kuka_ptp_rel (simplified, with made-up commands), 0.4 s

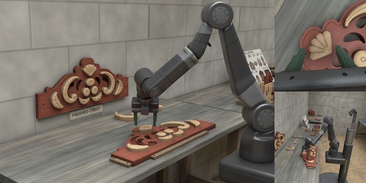R joints -43 34 98 -29 55 116, 485 199 62, 24 -32 -92, -81 -58 -1, 68. Torso joints 373. Base. Camera -462 1423 533, 62 -76 -21, -78 -63 1

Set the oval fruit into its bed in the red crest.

PTP_REL {A1 7.02, A2 -1.78, A3 -2.48, A4 1.01, A5 3.06, A6 -3.99}
GRIP(71.3)
